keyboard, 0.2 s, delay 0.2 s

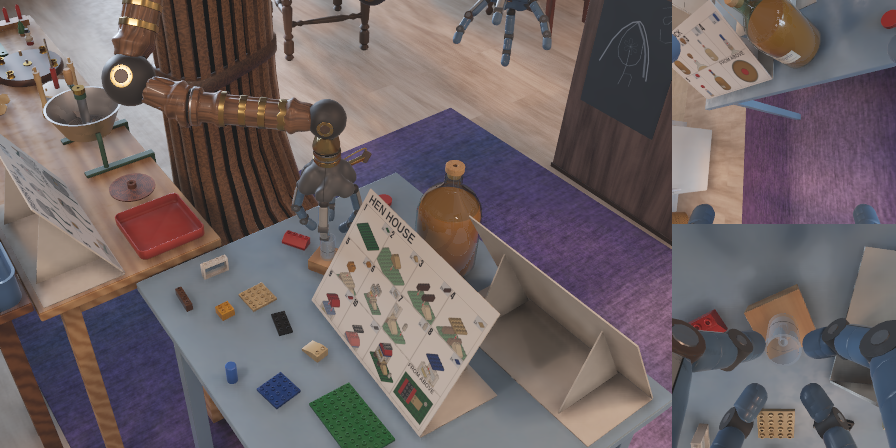R -18 1128 1317, 0 100 0, -12 0 -99, 48, tips 0 -34 179, 34 0 179, 0 34 179, -34 0 179. L 410 875 1721, -22 61 -76, -93 11 35, 195, tips 0 110 179, 110 0 179, 0 -110 179, -110 0 179. Base. Camera 1257, 0 65 76, 100 0 0

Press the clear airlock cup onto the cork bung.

R> f15
